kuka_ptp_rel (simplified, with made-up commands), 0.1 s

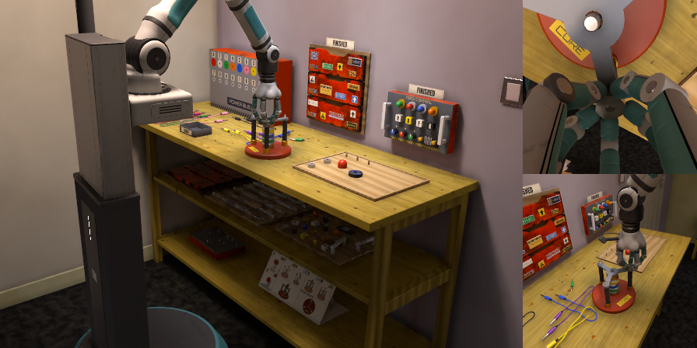R joints -10 36 107 0 37 113, 566 92 154, 0 0 -100, -22 -97 0, 22, tips 0 -19 147, 17 -9 147, 13 14 146, -12 16 147, -19 -3 147. Torso joints 837. Base. Camera -574 -1649 704, 51 79 -35, 84 -54 1

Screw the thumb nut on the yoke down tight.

GRIP(7.7)
